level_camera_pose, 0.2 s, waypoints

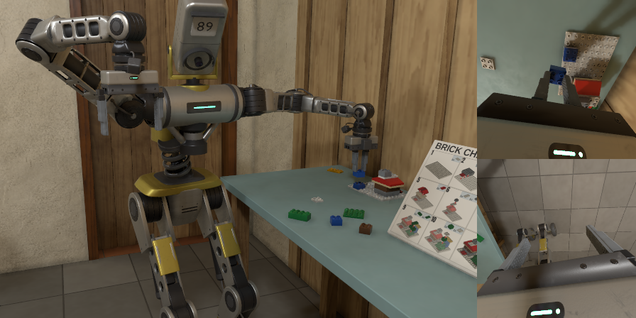R -230 153 945, 0 100 0, -84 0 -55, 110. L 448 400 1568, 0 100 0, 96 0 28, 25. Base. Camera 497, 0 23 97, 100 -1 0
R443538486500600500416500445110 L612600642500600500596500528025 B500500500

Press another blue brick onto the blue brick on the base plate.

L616602650500600500592500538000
